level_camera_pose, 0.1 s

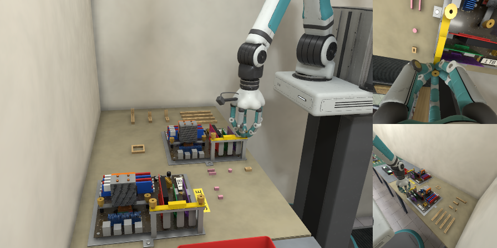R 200 426 988, 0 100 0, 56 0 83, 15, tips 0 -15 146, 15 -6 147, 9 14 147, -9 13 147, -13 -4 147. Base. Camera 1332, 0 38 93, 100 -1 0
R550607497500600500556500583015t500500500i500500500m500500500r500500500l500500500 B500500500

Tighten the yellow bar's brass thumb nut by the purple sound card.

R550607497500600500555500583020t500496499i504499499m503502499r498502499l497498499
